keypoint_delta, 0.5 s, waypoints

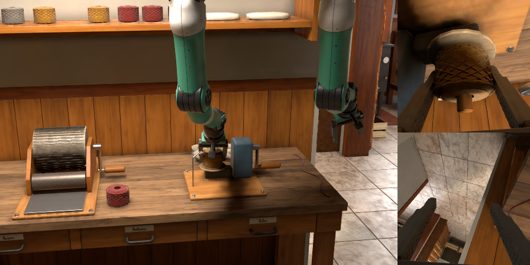R 533 580 1726, 25 80 54, -95 32 -4, 80. L 46 653 1704, 0 79 62, -100 0 -1, 70. Base. Camera 735, 0 31 95, 100 0 0

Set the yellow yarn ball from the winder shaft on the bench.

R500500500 L500460500505500500496500500 B500500500
